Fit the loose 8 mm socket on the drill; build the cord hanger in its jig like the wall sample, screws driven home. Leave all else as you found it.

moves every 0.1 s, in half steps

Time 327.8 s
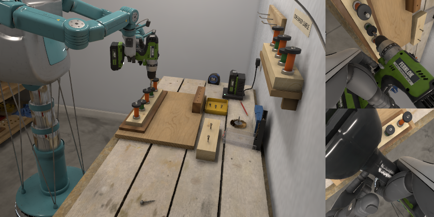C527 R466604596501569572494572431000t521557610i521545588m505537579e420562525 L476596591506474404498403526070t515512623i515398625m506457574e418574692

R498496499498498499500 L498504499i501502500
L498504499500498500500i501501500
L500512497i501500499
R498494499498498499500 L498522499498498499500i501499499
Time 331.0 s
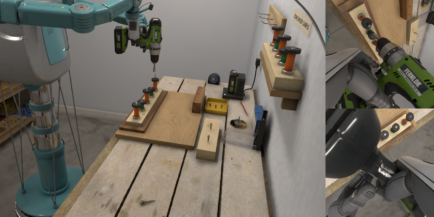C527 R469588612501568573494573432000t521557610i521545588m505537579e422550540 L479584607505474404498403526070t515512623i516399625m506457574e415568700

R506492528e500470531 L506500531
R504492517494502495500e496476520 L502498520
Re498486512
R500490500
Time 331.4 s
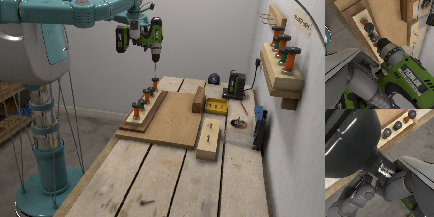C527 R471588616503568573494573432000t521557610i521545588m505537579e422547545 L480584610505474404499403526070t515512623i516399625m506457574e415567702

Re500490500
hold
hold
hold
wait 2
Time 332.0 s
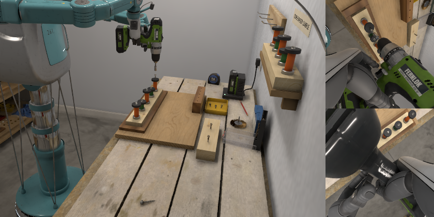C527 R471588615503568573494573432000t521557610i521545588m505537579e422546545 L480584610505474404499403526070t515512623i516399625m506457574e415568702

R498490496
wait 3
R500496497e499494502 L498498499
R501502498497502497500e500490503 L500498497
R501506498e498492499 L500504497
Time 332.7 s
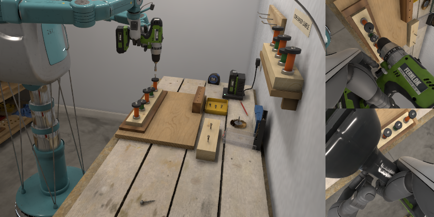C527 R471589615503568573494573432000t521557610i521545588m505537579e422546545 L480584610505474404499403526070t515512623i516399625m506457574e415567701

R500506497e502490501 L498510499
R500504497e500492500 L497508500
R498500496e500488497
R497498497e502486501 L497500500
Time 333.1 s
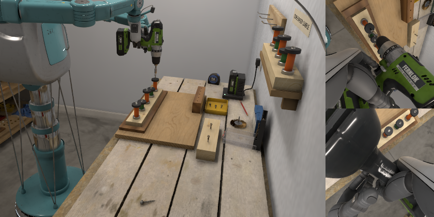C527 R471592615503568573493573433000t521557610i521545588m505537579e422546544 L480586610505474404499403526070t515512623i516399625m506457574e415568701

Re500486500
R497494497494500498500e501490506 Li500495498
R500494497e497492503 Li500494498
Re499492504
